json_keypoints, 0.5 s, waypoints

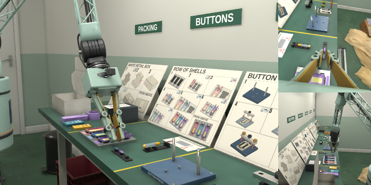R 392 -728 861, 0 -56 -83, -100 0 0, 16. Camera -4 -1572 1142, 49 86 -15, 87 -50 0
{"arm": {"points": [391.5, -660.6, 960.6, 409.5, -727.9, 861.3, 373.9, -728.0, 861.2]}}

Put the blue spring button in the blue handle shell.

{"arm": {"points": [391.9, -660.1, 937.8, 410.0, -728.6, 839.3, 374.4, -728.7, 839.2]}}
